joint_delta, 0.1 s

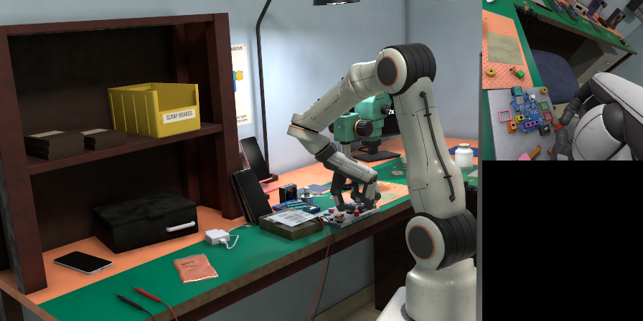R joints 30 10 110 -62 100 102, 364 -318 21, 0 0 -100, -89 -45 0, 0, tips 24 52 155, 26 80 156, 9 64 89, -14 61 80, -31 59 72. Torso joints 269. Camera -201 1183 560, 52 -83 -22, -86 -51 -8

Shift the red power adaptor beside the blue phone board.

R500500501501499501501t501509496i501493496m500500500r500500500l501500501
